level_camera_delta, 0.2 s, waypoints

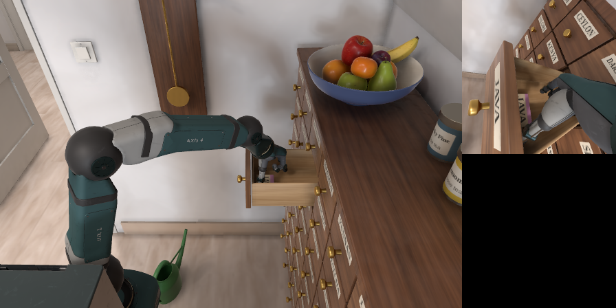R 96 693 726, 2 99 -11, 74 7 67, 68, tips 15 -9 124, 15 103 125, 6 44 74. Camera 752, -3 64 77, 100 4 0

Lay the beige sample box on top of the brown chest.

R497521497499500501499t500500500i500499500m500500500
